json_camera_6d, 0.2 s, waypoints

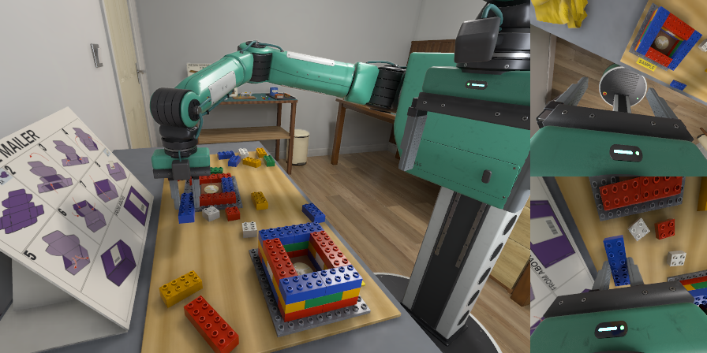R -175 57 593, -3 90 44, 98 -6 19, 30. L 227 1 319, -2 91 42, -51 -37 77, 110. Base. Camera 389, 3 -91 -42
{"right": {"position": [-0.175, 0.057, 0.593], "rotation": [-0.202, -0.434, 0.878, 0.979, -0.061, 0.195], "gripper": 0.030}, "left": {"position": [0.227, 0.001, 0.319], "rotation": [-0.859, 0.197, -0.472, -0.511, -0.374, 0.774], "gripper": 0.110}, "base": [0.000, 0.000, 0.000]}

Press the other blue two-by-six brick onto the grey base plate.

{"right": {"position": [-0.184, 0.029, 0.640], "rotation": [-0.201, -0.450, 0.870, 0.979, -0.062, 0.194], "gripper": 0.021}, "left": {"position": [0.226, 0.001, 0.319], "rotation": [-0.859, 0.197, -0.472, -0.511, -0.373, 0.774], "gripper": 0.110}, "base": [0.000, 0.000, 0.000]}
